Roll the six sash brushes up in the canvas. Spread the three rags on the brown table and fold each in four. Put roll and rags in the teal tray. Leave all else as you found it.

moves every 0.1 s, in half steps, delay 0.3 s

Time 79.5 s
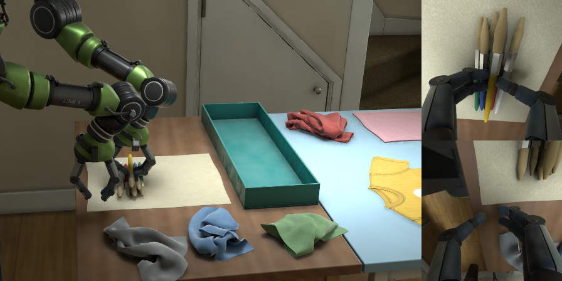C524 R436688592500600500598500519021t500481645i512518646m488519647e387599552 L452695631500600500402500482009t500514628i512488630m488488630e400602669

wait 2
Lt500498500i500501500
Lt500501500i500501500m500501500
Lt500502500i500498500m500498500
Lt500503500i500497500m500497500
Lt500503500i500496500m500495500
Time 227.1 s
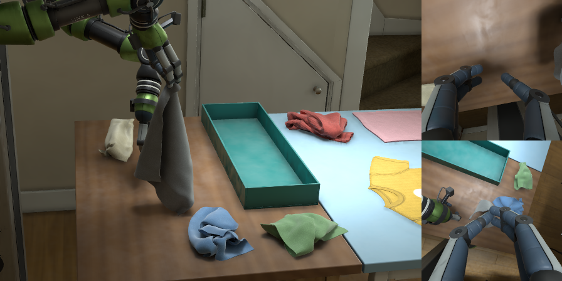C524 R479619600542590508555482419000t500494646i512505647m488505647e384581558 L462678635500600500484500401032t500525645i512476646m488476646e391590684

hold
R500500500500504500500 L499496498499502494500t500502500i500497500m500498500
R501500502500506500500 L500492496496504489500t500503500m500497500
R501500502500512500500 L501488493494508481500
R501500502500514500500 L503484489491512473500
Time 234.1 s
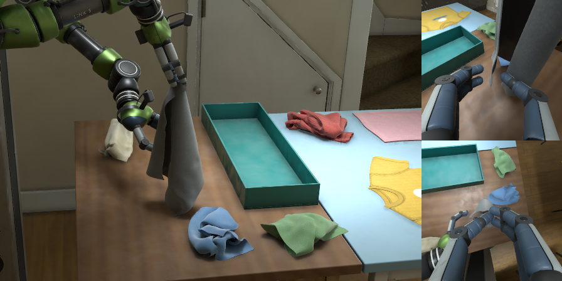C524 R482620601540591486507482402000t500494646i512505647m488505647e389581547 L478670618574553458446510417029t500524646i512477646m488478646e384588689

hold
hold
hold
hold
hold
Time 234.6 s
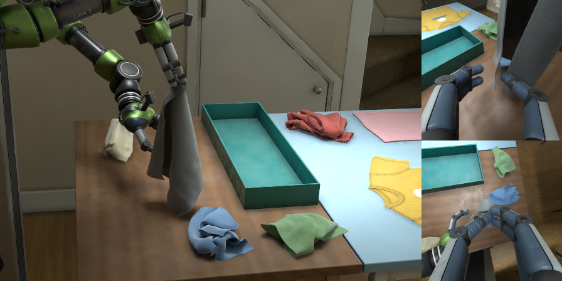C524 R482620601540590486507482402000t500494646i512505647m488505647e389581547 L478670617574553458446510417029t500524646i512477646m488478646e385589689

hold
hold
hold
hold
Lt500495500i500505500m500504501
hold
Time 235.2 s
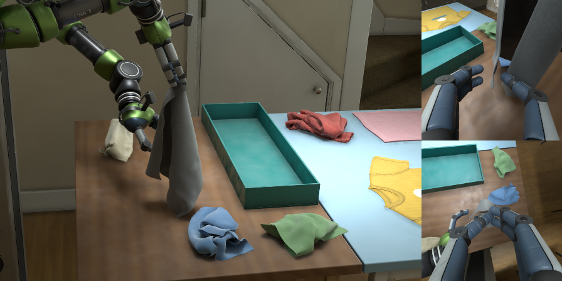C524 R482620601540591486507482402000t500494646i512505647m488505647e389581547 L478670617574553458446510417029t500524646i512477646m488478646e385589689

Lt500495500m500504500
Lt500495500i500505500m500506500
Lt500495500i500505500m500506500
Lt500495500i500505500m500505500
Lt500495500i500505500m500506500
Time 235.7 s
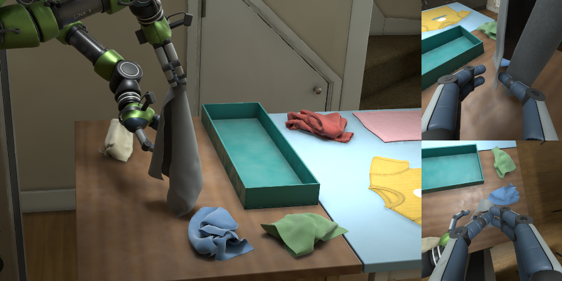C524 R482620601540591486507482402000t500494646i512505647m488505647e389581547 L478670617574553458446510417020t500519646i512482646m488481647e385589689

Lt500495500i500505500m500506500
Lt500495500i500505500m500506500
Lt500495500i500505500m500506500
Lt500495500i500505500m500506500
Lt500495500i500505500m500506500
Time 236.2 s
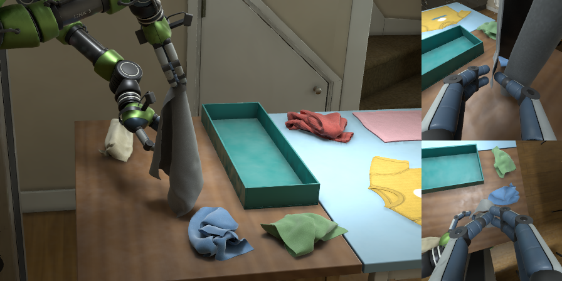C524 R482620601540591486507482402000t500494646i512505647m488505647e389581547 L478670617574553458446510417004t500511646i512489647m488490647e385589689

Lt500494500i500505500m500506499
Lt500494499i500506500
Lt500494497i500504498m500506497
Lt500489495i500509496m500511496
Lt500484492i500512494m500515494
Lt500483491i500513494m500515493
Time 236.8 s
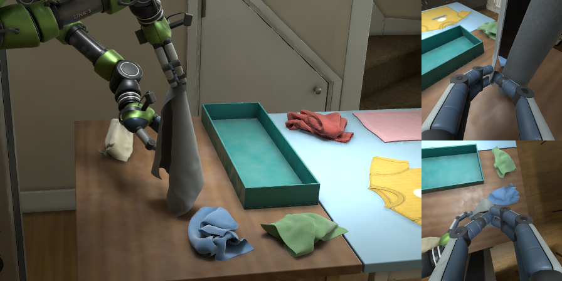C524 R482620601540591486507482402000t500494646i512505647m488505647e389581547 L478670617574553458446510417000t500507647i512494648m488495648e385589689

hold
Lt500484492
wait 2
R502500499 L501496506503502501500
R504500500499496498500 L501492513507502501500
R508500498501494497500 L502486524513504502500
R510502497501490497500 L503480530517504502500
R511502496501488497500 L507476537522506502500
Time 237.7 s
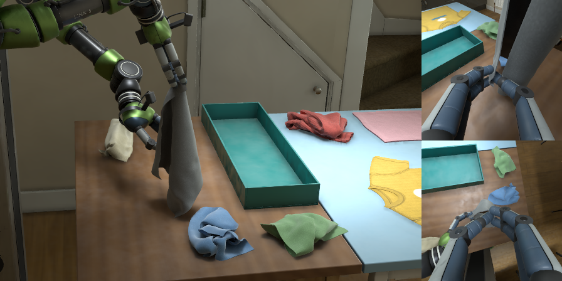C524 R483620601540590486508482402000t500494646i512505647m488505647e389581548 L478669618573554459445511417000t500506646i512495647m488496648e384588689

R512504498499488498500 L507472542524506502500
R513506499499488498500 L507470542527506503500
R513506499500486496500 L507470542527506503500
R514508501500486496500 L507470542527506503500
R514508501500486496500 L507468542527506503500
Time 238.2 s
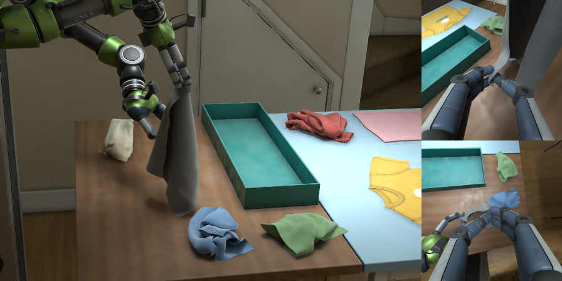C524 R485620601543590490515482403000t500494646i512505647m488505647e388581550 L479665626571560463441522422000t500506646i512495647m488496648e380587689

R513508502499486498500 L508466539527506503500
R513508502501486497500 L510466538527508503500
R514510504501488497500 L509466536527506503500
R512512505501488497500 L509466536527506503500
R512512505498486497500 L508464535527506503500
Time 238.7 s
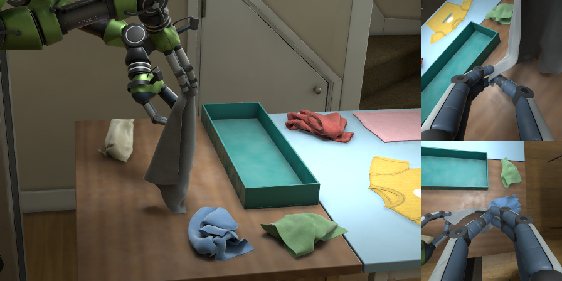C524 R489622601547588495526481405000t500494646i512505647m488505647e389583554 L481657636567569474436537433000t500506646i512496647m488497648e376587687

R513512507498486497500 L510464534527506503500
R513512507500486496500 L510464534527506503500
R514512508501488497500 L510464534527506503500
R511514508501488497500 L509464532527506503500
R510514510499486498500 L508462530527506503500
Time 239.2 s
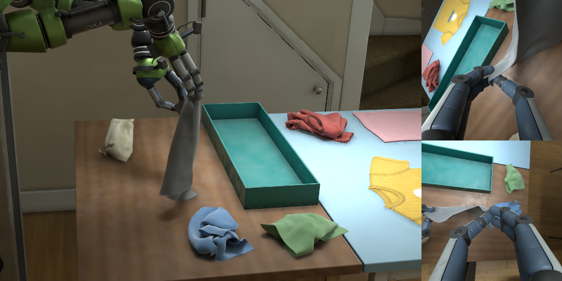C524 R492625602549587499535480409000t500494646i512505647m488505647e391584557 L483649644565575486432548445000t500506646i512496647m488497648e378587686

R510514510500486496500 L510462529527506503500
R511514512500486496500 L510462529527508503500
R511514512501486497500 L510462526527508503500
R511514515499486498500 L509462525526506501500
R509514516499488498500 L510464522524506502500
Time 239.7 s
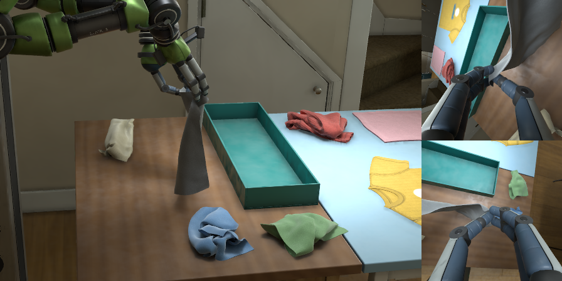C524 R495628605551586505544478413000t500494646i512504647m488505647e393585558 L485641651562578498428556459000t500506646i512496647m488497648e381588686

R508512514501490497500 L509466520523506503500
R506510510501492497500 L506474515518504504500
R505508509501492497500 L504480511514502501500
L501488506
hold
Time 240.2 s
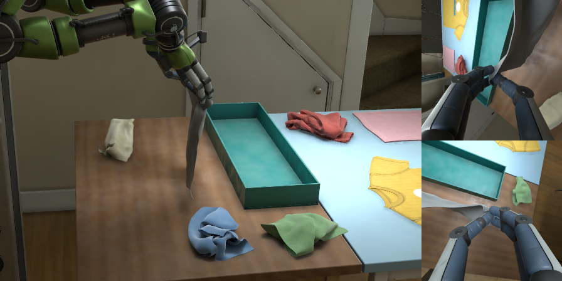C524 R497631608552585509551478417000t500494646i512504647m488505647e396586559 L488634657561579509425561474000t500506646i512496647m488497648e386589685

hold
hold
hold
hold
hold
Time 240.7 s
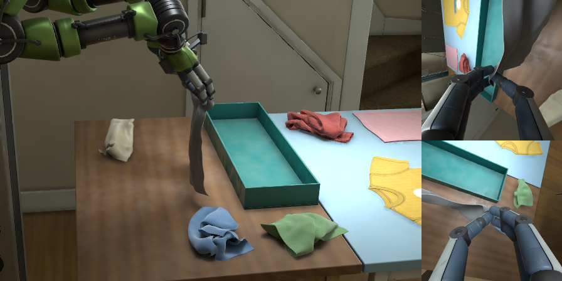C524 R498632609552585510553477418000t500494646i512504647m488505647e397586559 L488632657561579512425562476000t500506646i512496647m488497648e387589685

hold
hold
hold
hold
hold
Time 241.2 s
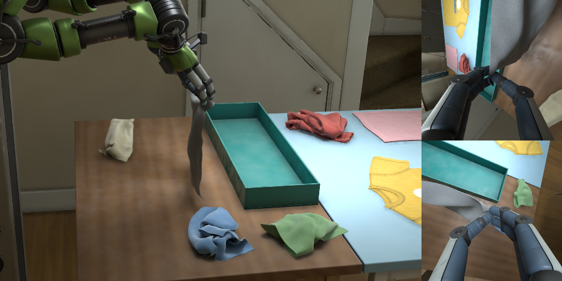C524 R498632609552585510553477418000t500494646i512504647m488505647e397586559 L488632657561579512425562476000t500506646i512496647m488497648e387589685

hold
hold
hold
hold
hold
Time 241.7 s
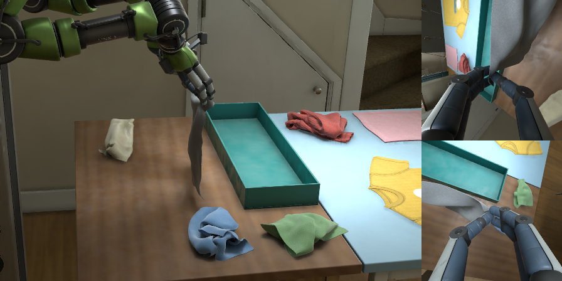C524 R498632609552585510553477418000t500494646i512504647m488505647e397586559 L488632657561579512425562476000t500506646i512496647m488497648e387589685

hold
hold
hold
hold
hold
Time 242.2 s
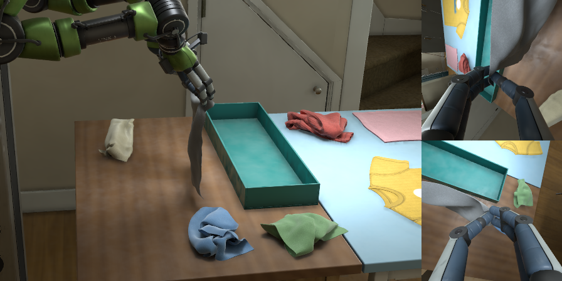C524 R498632609552585510553477418000t500494646i512504647m488505647e397586559 L488632657561579512425562476000t500506646i512496647m488497648e387589685

hold
hold
hold
hold
hold
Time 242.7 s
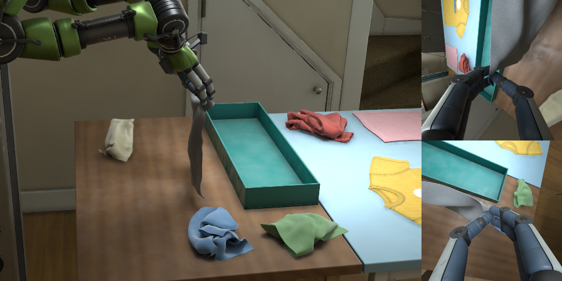C524 R498632609552585510553477418000t500494646i512504647m488505647e397586559 L488632657561579512425562476000t500506646i512496647m488497648e387589685

hold
hold
hold
hold
hold
